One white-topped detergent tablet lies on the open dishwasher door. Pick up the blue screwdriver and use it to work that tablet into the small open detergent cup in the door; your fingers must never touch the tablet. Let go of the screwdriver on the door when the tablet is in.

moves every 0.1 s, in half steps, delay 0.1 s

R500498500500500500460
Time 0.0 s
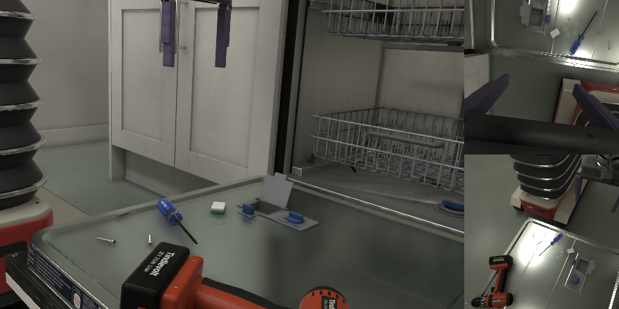C514 R481513481499600500430499428128

R497504490498502500460
R494516475494506499460
R492530459490508501500
R491540445486510499500
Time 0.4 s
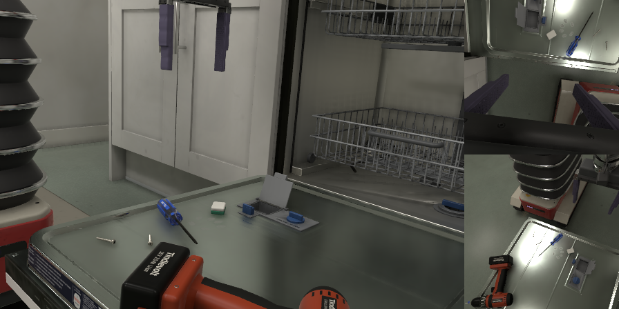C514 R480516476499600496428497431123

R492546439484512496460
R492550439484514496460
R492552441486514495460
R494552443489512493460
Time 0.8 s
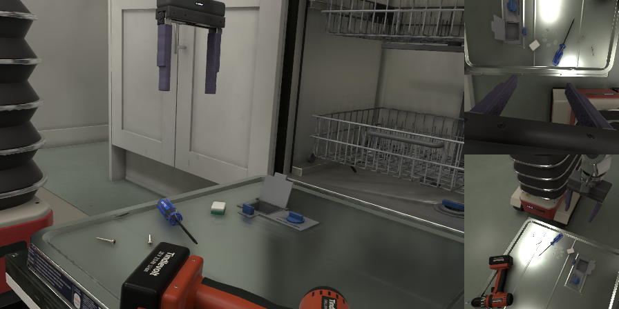C514 R478527463500599486421492439087

R493554449489512493500
R492556455491512493500
R492558461493512491500
R491558465495512491500
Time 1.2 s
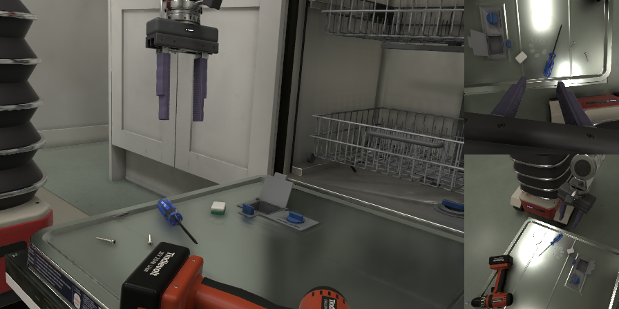C514 R477538454503598480417492445056

R489564469497510492500
R486568475499510492500
R484572480501510492500
R483574484503510492500
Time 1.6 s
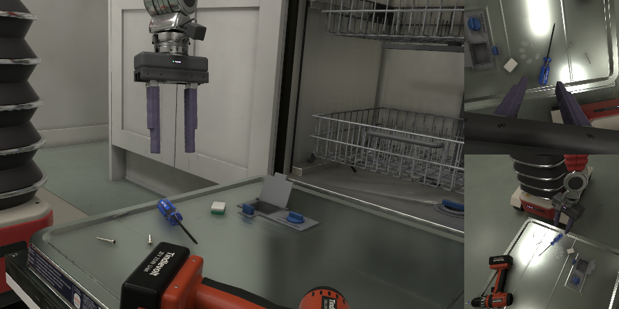C514 R474552448507597478412496452056

R487568491503506494500
R492554495502504496500
R498532498
hold
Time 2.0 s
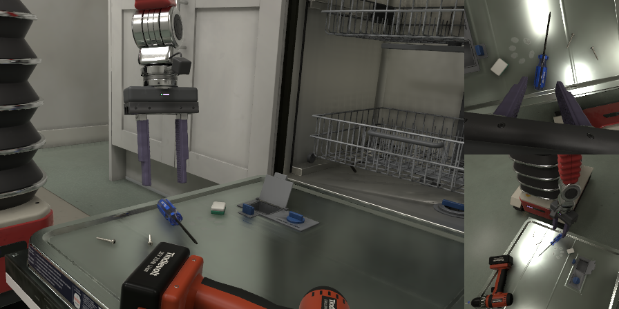C514 R471566446509598480410500456056

hold
hold
R500498500
R500502498
R502518496
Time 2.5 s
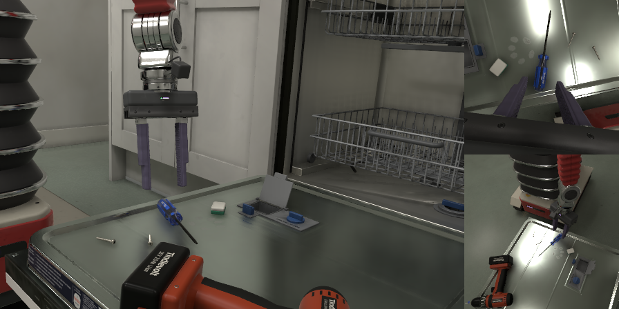C514 R471567446510597480410500456056

R505534492
R507546489
R509546489500500498460
R507534493500500498460
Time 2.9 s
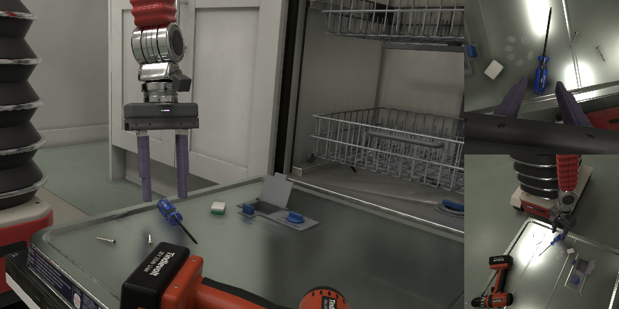C514 R472573444509598480410500456056

R504516496500500500460
R504504498
R502500498500500500460
R500498500500500498460
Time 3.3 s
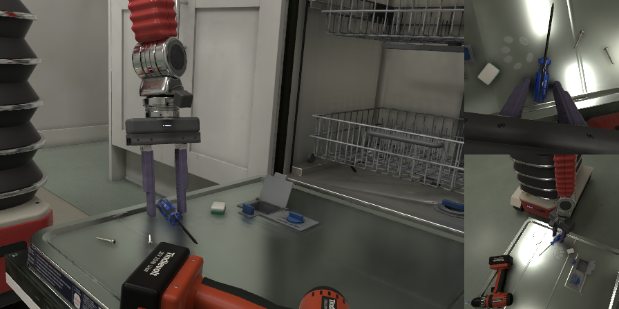C514 R473578443509598480410500456038

R500498500500500498467
hold
hold
hold
hold
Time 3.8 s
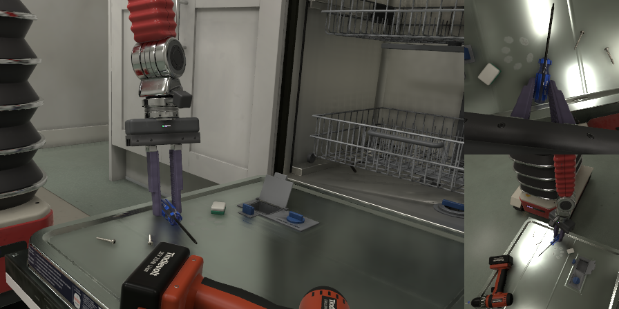C514 R473578443510597480410501457026

hold
hold
R500496500
hold
R500496500
R500496500
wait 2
R498484500500496502500
R496466500500490504500
R494456499499484508500
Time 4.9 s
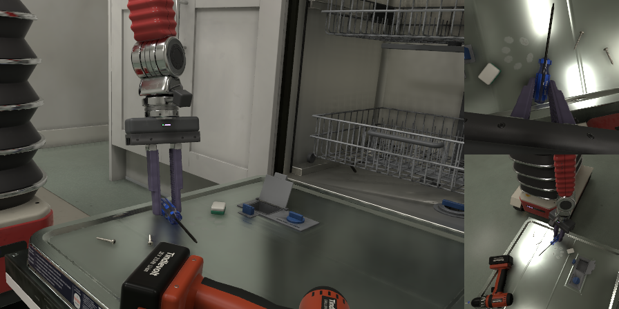C514 R473576443510598480411500455026

R488458499499476512500
R486464501499470512500
R486472501499466512500
R486476501501466512500
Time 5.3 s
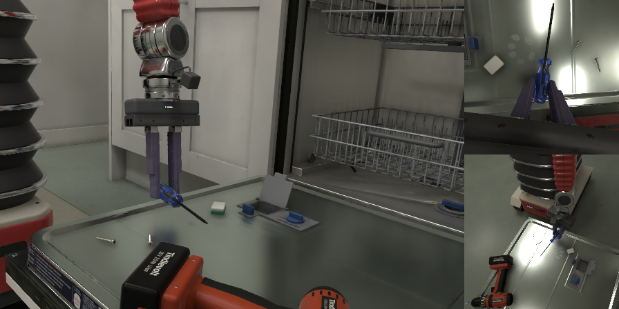C514 R471569443506598481421493439026

R486480501501466512500
R488484501501466510500
R488488503503466510500
R490488503503466510500
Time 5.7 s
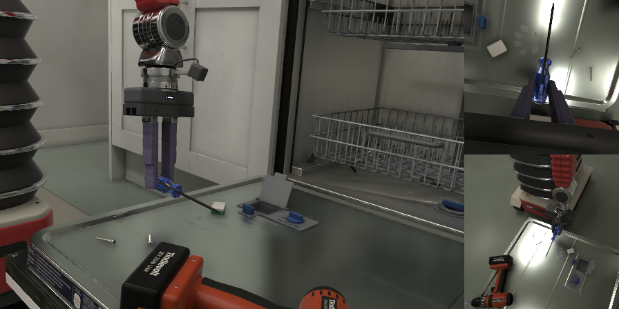C514 R468565443503599483440488421026

R489488505503466510500
R489490505503466510500
R491492505505466509500
R491492505505466509500
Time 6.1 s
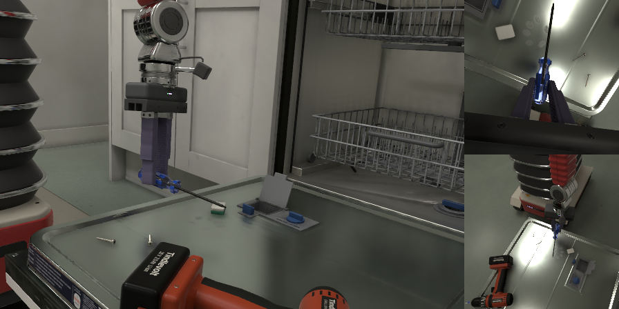C514 R466564444499599485459486410026

R493494507505466507500
R493494507505466507500
R493496507505466507500
R495496508508466505500
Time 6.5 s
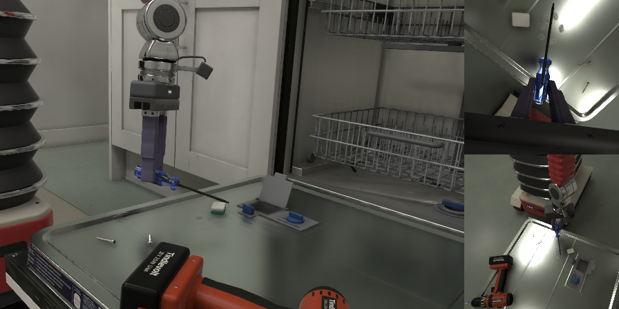C514 R465563446497599490487489401026

R497496508508466505500
R497498508508466505500
R499500508506466503500
R497502508506468503500
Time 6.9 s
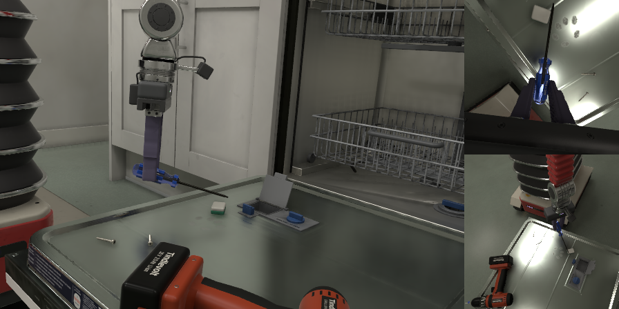C514 R464563447495600494512495401026

R499504510506470501500
R499506508506474501500
R499508506504482500500
R500506502504490500500
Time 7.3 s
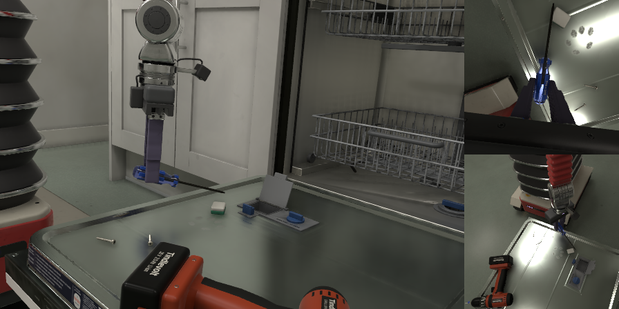C514 R464564449495600497531499405026

hold
hold
R500500502
R502510502
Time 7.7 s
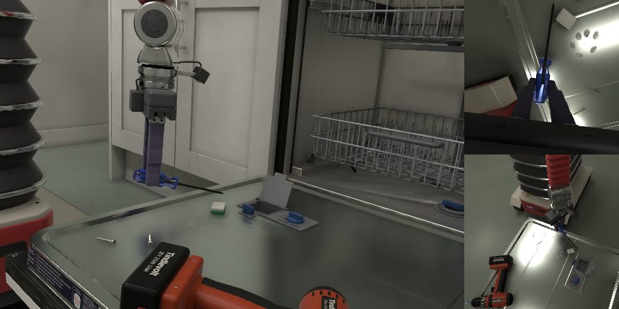C514 R464565449495600499535500406026

R504520502
R504522496
R505516488498498500500
R508508479
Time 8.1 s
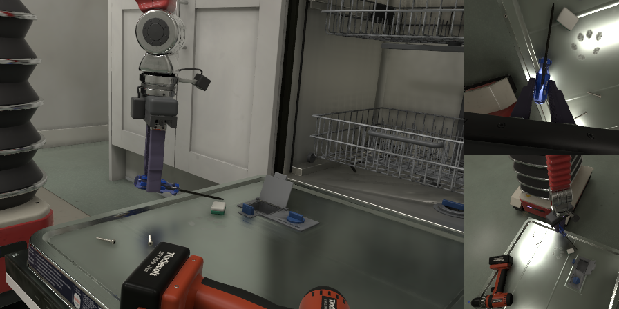C514 R465570449495600499535500406026

R509502473500498500500
R512496465
R514496459
R514496455
